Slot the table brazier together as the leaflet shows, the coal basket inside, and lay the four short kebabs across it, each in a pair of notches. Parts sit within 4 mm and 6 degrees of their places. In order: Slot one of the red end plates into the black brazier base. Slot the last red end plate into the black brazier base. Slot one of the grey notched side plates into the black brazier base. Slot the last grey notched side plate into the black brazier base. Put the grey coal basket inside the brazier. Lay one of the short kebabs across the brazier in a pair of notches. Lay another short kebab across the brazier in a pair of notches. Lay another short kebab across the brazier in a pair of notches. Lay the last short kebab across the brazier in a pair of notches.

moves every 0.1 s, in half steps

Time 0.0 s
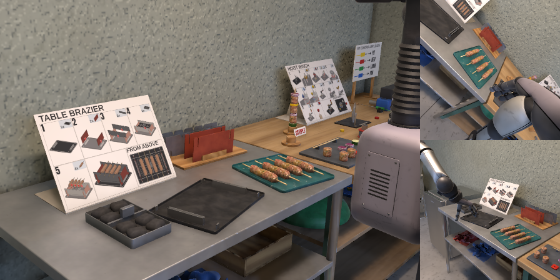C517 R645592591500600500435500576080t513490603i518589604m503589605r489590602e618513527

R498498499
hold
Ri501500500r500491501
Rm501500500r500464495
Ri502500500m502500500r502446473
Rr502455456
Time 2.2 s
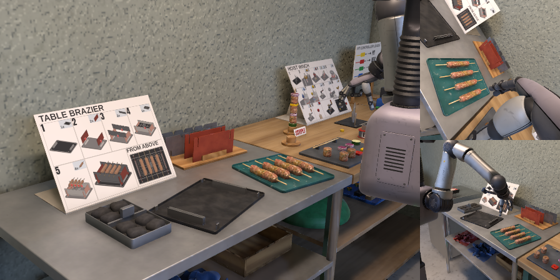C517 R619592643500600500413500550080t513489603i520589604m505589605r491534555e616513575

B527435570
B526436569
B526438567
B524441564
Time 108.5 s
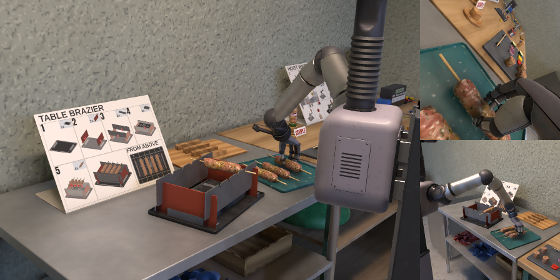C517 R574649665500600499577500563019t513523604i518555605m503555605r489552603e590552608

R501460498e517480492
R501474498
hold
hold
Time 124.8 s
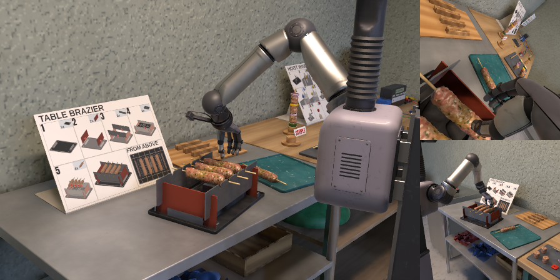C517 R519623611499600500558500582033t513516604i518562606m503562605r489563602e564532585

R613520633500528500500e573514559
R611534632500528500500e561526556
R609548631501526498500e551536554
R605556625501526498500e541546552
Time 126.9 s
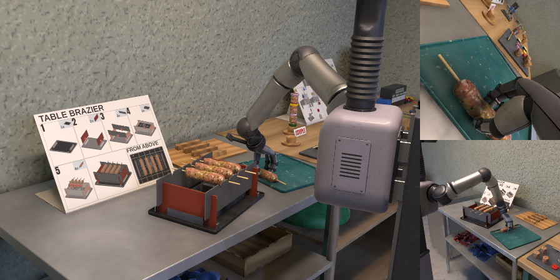C517 R550654648500600500577500564024t513521604i518557606m503557605r489557602e571552604

Rt500499500m500495500r500494500
Rt500501500i499497499m500499500r500494500
Rt500506498i499492498m500499499r500498499
Rt501513497i499490498m500499499r501498499
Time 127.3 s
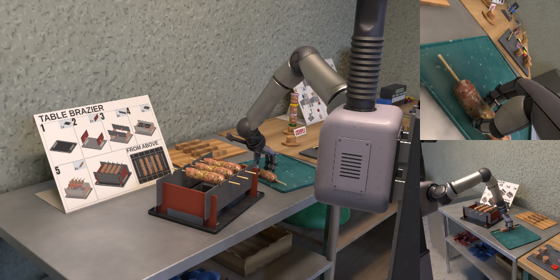C517 R550654648500600500577500564022t513520605i517555606m503554605r489551603e571552604

Rt501517495i500490497m500497498r501497499
Rt501516496r500498499
R501490498i500490497e510496502
R501474498r500498499e517488501
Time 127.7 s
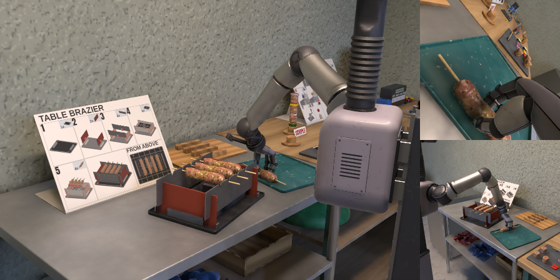C517 R550654648500600500577500564020t513521604i518554606m503554604r489551602e571552605

R501458498m500498500
R501450498
R501452498
R501462498
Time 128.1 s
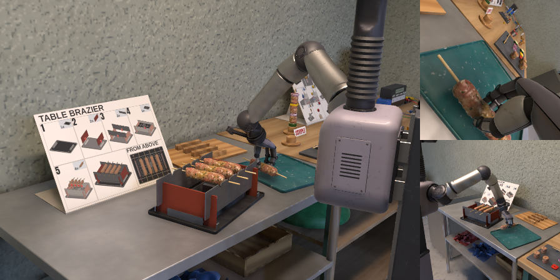C517 R550647648500600500577500564020t513522604i518554606m503554605r489551602e575548604

R501474498
hold
hold
hold
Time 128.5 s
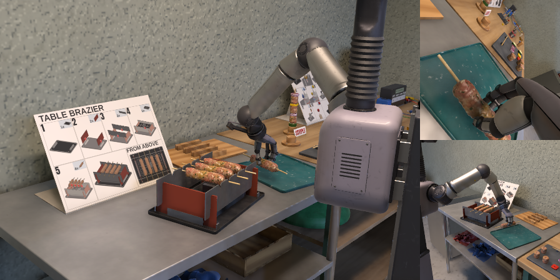C517 R550644648500600500577500564020t513522604i518554606m503554605r489551602e576546603

hold
R497474497
R493448491e519474491
R482420475500496500500
R467408455500492500500
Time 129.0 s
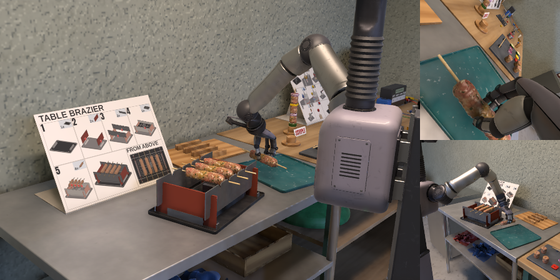C517 R549638647500600500577500564020t513522604i518554606m503554605r489551602e578543601

R446412429500488500500
R426426403500484500500e484452456
R413442387500482500500e471462455
R409452381498480499500e461470455
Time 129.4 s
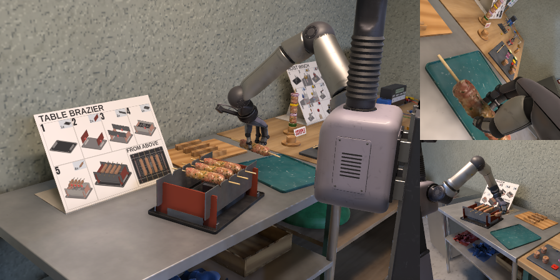C517 R540626636500600500572500569020t513522604i518554606m503554605r489551602e576534594

R407462378498480499500e451476453
R406470375498480499500e445482450
R404480374500480500500e437490449
R404488374500480500500t499515496m501497499e431496447
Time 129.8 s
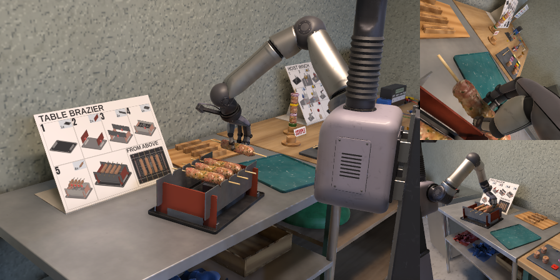C517 R523620614500600500563500578019t513522604i518554606m503554605r489551602e567530586

R404498374500478500500e426506444
R404506374500478500500e422514443
R404514372498478499500e421522440
R406518375497480501500e422528438
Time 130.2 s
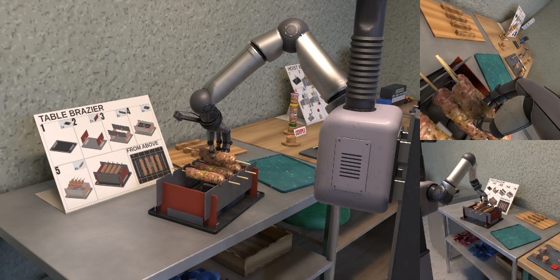C517 R507620594501600501553499585019t512522604i518554606m504554605r489552602e554532576

R417524389497482501500e431532442
R433526408499486502500e443532450
R457528438499490502500e458528467
R476528466
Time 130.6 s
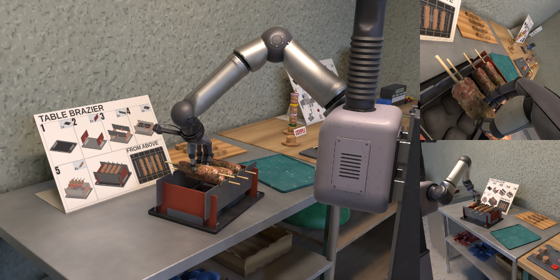C517 R494625578501600500545500589019t512522604i518554606m504554605r489552602e544537568

R491520485
Rt501515496
hold
hold
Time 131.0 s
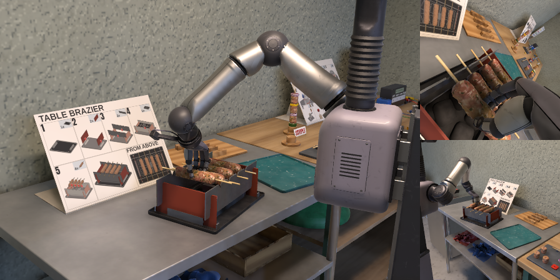C517 R493628576500600500544500590019t512522604i518554606m504554605r489552602e542539567

R503508499500502500500
R503520499501506498500
R503526499
R503526499t501511497i500493498m500498499r500498499
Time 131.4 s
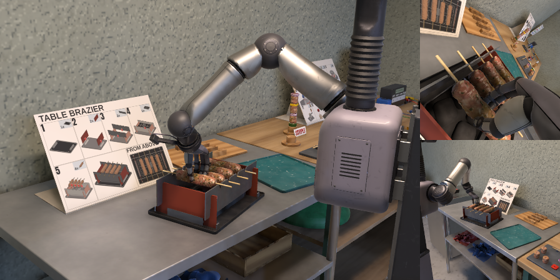C517 R493631576501600500546500589019t512522604i518554606m504554605r489552602e541541567

R503518499502502501500t500504500i500498500m500499500r500499500
Rt500499500i500501500m500501500r500501500
Rt500498500i500502500m500502500r500502500
R501500498t500497500i500503500m500504500r500504500
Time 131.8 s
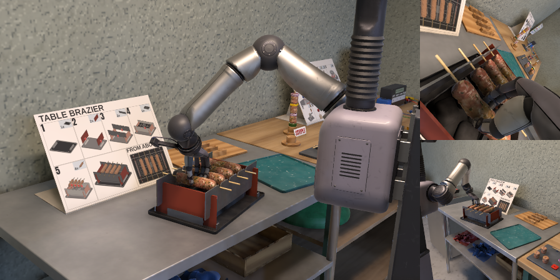C517 R493632576500600500547499588023t512520605i518555606m504555605r489553602e540542566

Rt500496500i500504500m500505500r500505500
Rt500496500i500506500m500506500r500509500
Rt500499500r500507500
hold
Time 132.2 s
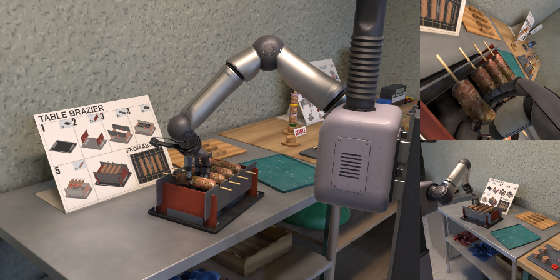C517 R493633576501600500547499588032t512516605i518562606m504561605r489561602e540542566

hold
Ri499500500
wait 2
R505474493t500493500i500507500m499509501r500507500
R514448487t500485500i500515500m499519500r500516500e527468503
R534422467t500477499i500522499m499522500r501519500e544446499
